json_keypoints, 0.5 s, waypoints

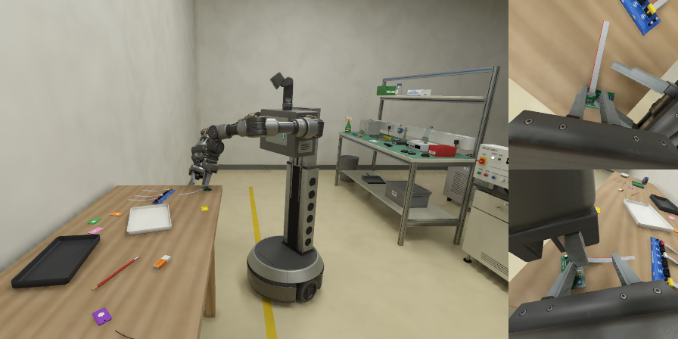R 652 0 32, 33 82 -46, 91 -15 39, 66. L 633 27 40, 32 0 -95, -3 -100 -1, 24. Base. Camera 1234 1374 513, -55 -80 -26, -83 56 2
{"right": {"points": [612.1, -98.5, 87.2, 612.4, 6.7, 15.1, 691.0, -6.0, 48.8]}, "left": {"points": [595.0, 27.4, 153.9, 632.3, 5.0, 39.9, 633.5, 48.9, 40.1]}, "base": [0.0, 0.0, 0.000]}

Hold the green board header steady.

{"right": {"points": [612.2, -97.5, 74.1, 612.2, 5.5, -1.6, 692.2, -6.6, 33.2]}, "left": {"points": [598.2, 28.6, 151.3, 635.2, 6.1, 37.2, 636.4, 50.1, 37.4]}, "base": [0.4, 0.0, 0.000]}
